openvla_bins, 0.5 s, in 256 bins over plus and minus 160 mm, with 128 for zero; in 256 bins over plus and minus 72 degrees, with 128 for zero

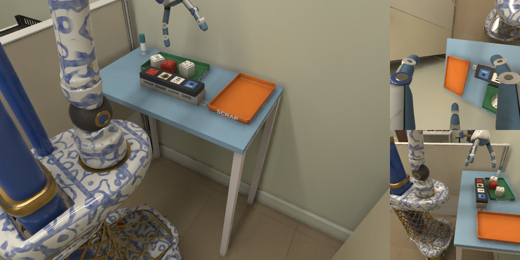R -13 -306 840, 40 85 34, -47 -13 87, 142, tips 0 -82 147, 71 41 147, -71 41 147. Base. Camera 1527, 0 -74 -67

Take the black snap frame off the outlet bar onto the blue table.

109 98 206 166 168 177 255 128 128 128 128 128 128 128 128 128 128 128 128
